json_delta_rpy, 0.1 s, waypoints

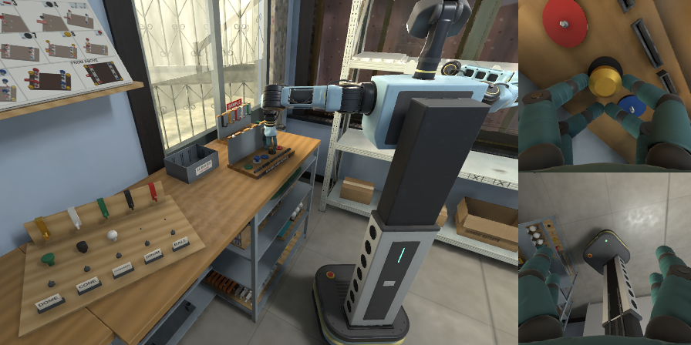R 347 -300 271, 0 0 -100, -68 -73 0, 112, tips 19 -66 131, 19 66 131, -19 66 131, -19 -66 131. L 452 487 58, 0 0 -100, -97 -26 0, 34, tips 18 26 131, 19 -25 131, -19 -8 126, -19 8 126. Base. Camera -832 570 676, 85 -2 -52, -2 -100 0

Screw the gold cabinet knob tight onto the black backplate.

{"right": {"position": {"x": 0.2, "y": -0.3, "z": -0.1}, "rotation": {"roll": -0.1, "pitch": -0.3, "yaw": -0.3}, "index": {"index_x": 0.0, "index_y": -0.1, "index_z": 0.0}, "middle": {"middle_x": 0.0, "middle_y": -0.1, "middle_z": 0.0}, "ring": {"ring_x": 0.0, "ring_y": 0.1, "ring_z": 0.0}}, "left": {"position": {"x": -4.0, "y": -5.6, "z": -0.9}, "rotation": {"roll": 0.0, "pitch": 0.1, "yaw": 25.0}, "grip": 0.40, "thumb": {"thumb_x": 0.0, "thumb_y": 6.0, "thumb_z": 0.0}, "index": {"index_x": 0.0, "index_y": -6.0, "index_z": 0.0}, "middle": {"middle_x": 0.0, "middle_y": -14.0, "middle_z": 3.0}, "ring": {"ring_x": 0.0, "ring_y": 15.0, "ring_z": 3.0}}, "base": {"forward": -0.1, "left": 0.0, "turn_left": 0.0}}
